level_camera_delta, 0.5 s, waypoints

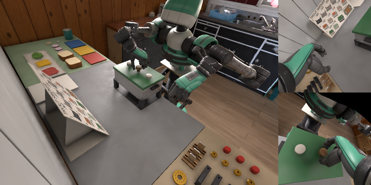R 29 442 742, -1 100 0, 92 1 39, 41, tips 15 19 124, 24 74 125, 6 75 125, -10 40 66, -22 39 60. L 196 407 455, 0 100 0, 94 0 33, 45, tips 15 -17 124, 24 -77 125, 6 -76 126, -10 -40 66, -21 -39 60. Base. Camera 638, 5 65 76, 100 -7 0

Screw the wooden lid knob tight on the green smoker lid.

R498501501500503501490t500505500i500496500m500495500l500500500 L500500500500500500501t500500500i500500500m500501499r500500500l501500500 B500500500
